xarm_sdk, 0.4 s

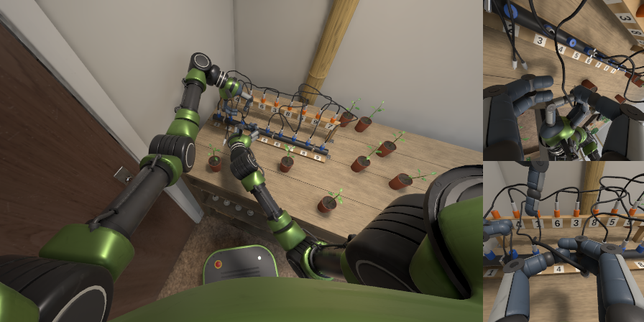R 621 -122 1011, 81 -55 -19, -54 -83 9, 0, tips 0 0 126, 12 1 130, -12 2 130. L 677 -85 1036, -21 -35 -91, -16 -91 38, 28, tips 0 23 129, 12 -22 131, -12 -22 130. Base. Camera 102 -9 1610, 50 -7 -86, -13 -99 0
right.set_servo_cartesian([621.3, -122.3, 1010.6, 153.2, -77.9, -6.8])
right.set_gripper_position(0)
right.move_thumb(0.0, -0.3, 125.8)
right.move_index(11.5, 1.4, 129.9)
right.move_middle(-11.5, 1.8, 130.1)
left.set_servo_cartesian([676.7, -85.0, 1035.9, 157.3, 7.9, -13.1])
left.set_gripper_position(186)
left.move_thumb(0.0, 23.0, 129.3)
left.move_index(11.5, -21.7, 130.5)
left.move_middle(-11.5, -21.6, 130.2)
base.move(0.0, 0.0, 0.0)

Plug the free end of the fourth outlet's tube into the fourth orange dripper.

right.set_servo_cartesian([621.2, -122.6, 1010.6, 153.2, -77.9, -6.8])
right.move_thumb(0.0, 8.5, 119.7)
right.move_index(11.5, -7.5, 123.8)
right.move_middle(-11.5, -8.1, 123.1)
left.set_servo_cartesian([667.5, -95.7, 1001.7, 162.3, 8.6, -10.0])
left.move_thumb(0.0, 22.7, 129.2)
left.move_index(11.5, -21.9, 130.8)
left.move_middle(-11.5, -21.7, 130.6)
